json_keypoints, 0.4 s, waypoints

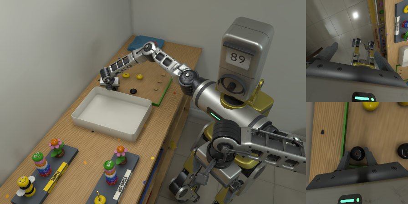R 166 -751 25, -32 -38 -87, -77 64 0, 43. L 358 186 400, 0 0 -100, 0 -100 0, 110. Base. Camera 720 382 1069, -44 -58 -69, -80 61 1
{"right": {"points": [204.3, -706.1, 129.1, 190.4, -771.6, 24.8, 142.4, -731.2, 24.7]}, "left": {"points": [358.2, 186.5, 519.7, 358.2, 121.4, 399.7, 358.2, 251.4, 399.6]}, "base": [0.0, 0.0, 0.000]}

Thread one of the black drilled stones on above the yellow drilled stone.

{"right": {"points": [208.2, -698.3, 181.0, 192.4, -762.4, 77.1, 149.4, -728.2, 77.1]}, "left": {"points": [358.3, 186.0, 519.8, 358.3, 120.9, 399.8, 358.3, 250.9, 399.7]}, "base": [0.0, -0.1, 0.000]}
